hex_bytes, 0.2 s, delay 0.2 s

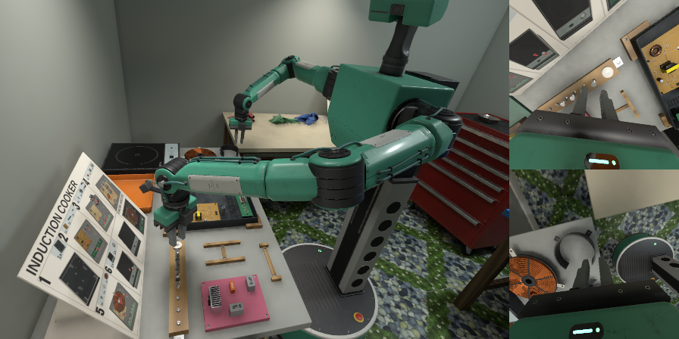R -12 583 1276, 0 100 -1, 98 0 21, 18. L -149 565 544, 0 100 0, 51 0 86, 24. Base. Camera 661, 6 50 86, 99 -12 0

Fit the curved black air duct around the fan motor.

800800800800800800D4F800800800800800800C88800800800
